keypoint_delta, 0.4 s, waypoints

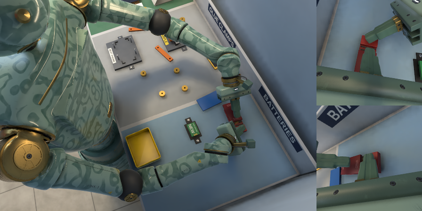R 249 871 282, 60 57 57, 40 41 -82, 0. L 234 850 332, 20 68 -70, -96 0 -27, 0. Base. Camera 1753, -7 91 41, 100 8 0

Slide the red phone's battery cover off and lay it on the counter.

R501502500500501500500501500 L500500500462500489539500510 B500500500
